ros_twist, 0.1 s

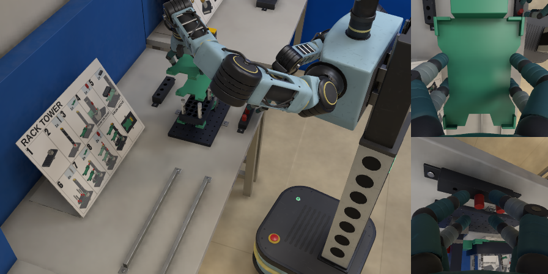R 340 15 62, 38 28 -88, -59 80 0, 22, tips 19 -19 131, 19 19 131, -19 20 131, -19 -20 131. L 472 217 310, 6 -30 -95, -98 -20 0, 72, tips 19 44 131, 19 -44 131, -19 -42 131, -19 42 131. Base. Camera -171 1162 1117, 38 -61 -70, -85 -53 0

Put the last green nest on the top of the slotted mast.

right_twist: {linear: {x: 0.000, y: 0.000, z: 0.000}, angular: {x: 0.00, y: 0.00, z: 0.00}}
right_gripper: {position: 0.022}
right_thumb: {thumb_x: 0.000, thumb_y: 0.000, thumb_z: 0.000}
right_index: {index_x: 0.000, index_y: 0.000, index_z: 0.000}
right_middle: {middle_x: 0.000, middle_y: 0.000, middle_z: 0.000}
right_ring: {ring_x: 0.000, ring_y: 0.000, ring_z: 0.000}
left_twist: {linear: {x: 0.000, y: 0.000, z: 0.000}, angular: {x: 0.00, y: 0.00, z: 0.00}}
left_gripper: {position: 0.057}
left_thumb: {thumb_x: 0.000, thumb_y: 0.000, thumb_z: 0.000}
left_index: {index_x: 0.000, index_y: 0.000, index_z: 0.000}
left_middle: {middle_x: 0.000, middle_y: 0.000, middle_z: 0.000}
left_ring: {ring_x: 0.000, ring_y: 0.000, ring_z: 0.000}
cmd_vel: {linear: {x: 0.000, y: 0.000}, angular: {z: 0.00}}
